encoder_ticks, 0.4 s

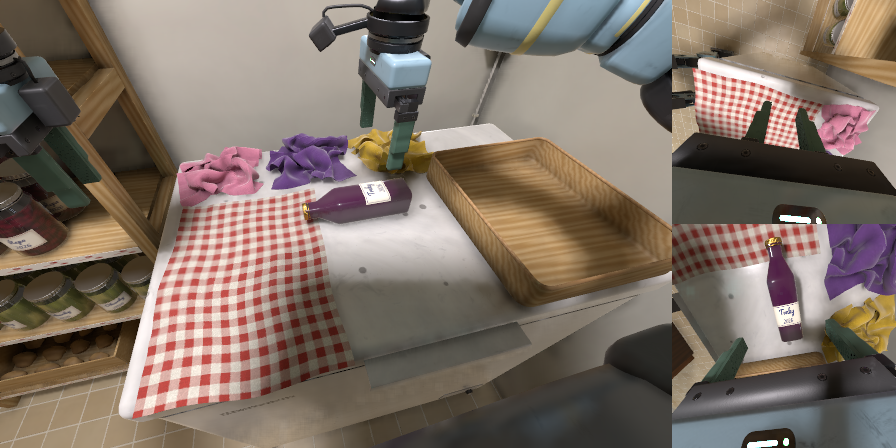R joints 139 34 -89 86 104 -101 -35, 557 -183 163, 0 2 -100, 100 -1 0, 110. L joints 150 37 -103 91 -68 95 -39, 540 208 171, 0 0 -100, 100 -1 0, 35. Torso joints 334. Base. Camera 214 -21 383, 65 -18 -74, -26 -96 0
3630,2432,1040,3028,3232,903,1648,110,3757,2472,878,3078,1275,3124,1608,35,334,0,0,2048

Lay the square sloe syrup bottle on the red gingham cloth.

3594,2440,1032,3046,3205,933,1656,97,3757,2472,878,3078,1275,3124,1608,35,334,0,0,2048
